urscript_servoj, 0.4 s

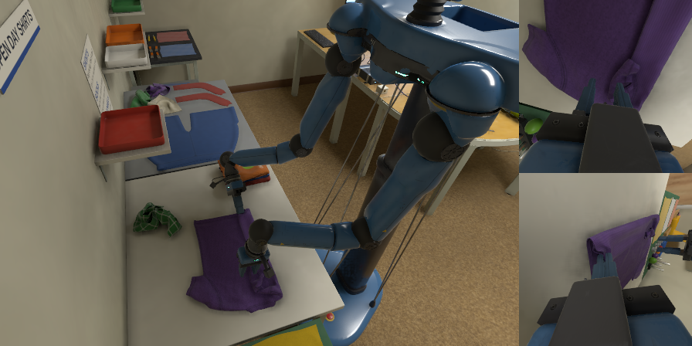R joints 24 8 68 45 -99 146, 436 -201 30, -1 77 -64, -15 63 76, 3. L joints -16 5 94 0 -89 -73, 492 95 71, 16 -5 -99, -99 -1 -16, 36. Torso joints 751. Base. Camera 650 606 1023, -25 -69 -68, -95 32 3
servoj([0.4121, 0.1475, 1.1947, 0.7876, -1.7331, 2.5469]) # right
rq_move(248) # right
servoj([-0.2828, 0.0956, 1.6336, 0.0045, -1.5570, -1.2783]) # left
rq_move(158) # left
set_torso([0.751])
set_base([0.000, 0.000, 0.0000])

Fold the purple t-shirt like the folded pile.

servoj([0.4115, 0.1491, 1.1918, 0.7872, -1.7317, 2.5477]) # right
rq_move(255) # right
servoj([-0.3238, -0.0354, 1.7026, -0.0018, -1.4913, -1.2419]) # left
set_base([0.000, 0.000, -0.0002])
